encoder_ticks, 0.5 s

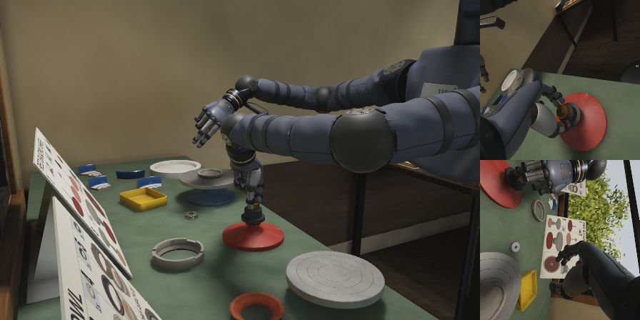R joints 53 68 -47 99 89 -45 -66, 620 -337 209, 65 -14 -75, 28 96 7, 44, tips 15 17 124, 24 76 125, 6 76 125, -10 41 65, -22 39 59. L joints 80 9 -90 72 111 -62 -55, 500 -105 98, 0 1 -100, 34 94 1, 37, tips 15 -21 124, 24 -72 126, 6 -72 126, -10 -40 66, -21 -39 60. Torso joints 676. Base. Camera 644 800 434, -12 -96 -24, -99 12 0
2653,2820,1518,3173,3065,1537,1298,44,15,17,124,24,76,125,6,76,125,-10,41,65,-22,39,59,2962,2147,1022,2868,3307,1347,1424,37,15,-21,124,24,-72,126,6,-72,126,-10,-40,66,-21,-39,60,676,0,0,2048

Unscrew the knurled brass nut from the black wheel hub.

2654,2820,1519,3174,3065,1536,1299,44,15,18,124,24,77,125,6,76,125,-10,41,65,-21,39,59,2971,1872,1026,2405,3362,890,710,37,15,-21,124,24,-72,126,6,-73,126,-10,-40,66,-21,-39,59,676,0,0,2048
